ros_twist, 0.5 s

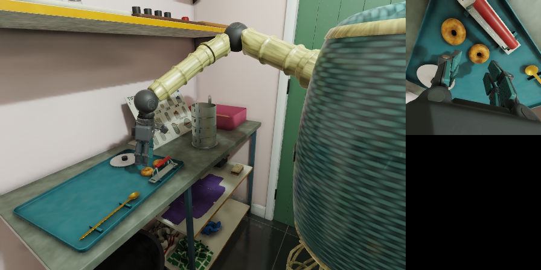R 750 -74 76, 15 6 -99, -40 92 0, 58. Base. Camera 192 504 471, 42 -83 -37, -90 -44 -3

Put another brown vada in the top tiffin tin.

twist: {linear: {x: 0.011, y: 0.026, z: -0.020}, angular: {x: 0.01, y: -0.01, z: -0.02}}
gripper: {position: 0.058}
cmd_vel: {linear: {x: 0.000, y: 0.000}, angular: {z: 0.000}}
